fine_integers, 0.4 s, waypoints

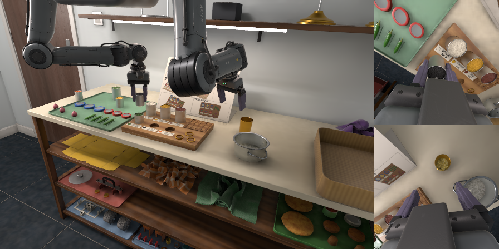R 315 -337 958, 32 -13 -94, -39 -92 0, 94. L 238 82 927, 0 1 -100, 51 -86 0, 41. Base. Camera -593 -548 1289, 82 38 -43, 43 -90 3
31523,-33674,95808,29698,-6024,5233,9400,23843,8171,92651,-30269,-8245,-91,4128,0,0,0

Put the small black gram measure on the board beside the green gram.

31520,-33737,95809,29701,-6024,5241,9400,20392,-1035,89573,-30315,-8260,-20,3171,-1,1,0
